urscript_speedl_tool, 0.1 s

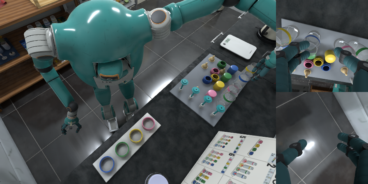R -457 1071 293, -24 86 -45, -92 -34 -17, 61, tips 0 -39 145, 12 39 146, -12 39 146. L 612 564 448, 0 100 -1, -57 -1 -82, 49, tips 0 33 146, 12 -32 147, -12 -32 147. Base. Camera 1536, 3 86 51, 100 -3 0

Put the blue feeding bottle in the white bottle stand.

speedl(in_tool([0.000, 0.000, 0.000, 0.00, 0.00, 0.00]), a=5) # right
rq_move(132) # right
set_thumb([0.000, 0.000, 0.000]) # right
set_index([0.000, 0.000, 0.000]) # right
set_middle([0.000, 0.000, 0.000]) # right
speedl(in_tool([-0.026, -0.052, 0.020, 0.00, 0.00, 0.00]), a=5) # left
rq_move(156) # left
set_thumb([0.000, 0.000, 0.000]) # left
set_index([0.000, 0.000, 0.000]) # left
set_middle([0.000, 0.000, 0.000]) # left
set_base([0.000, 0.000, 0.00])
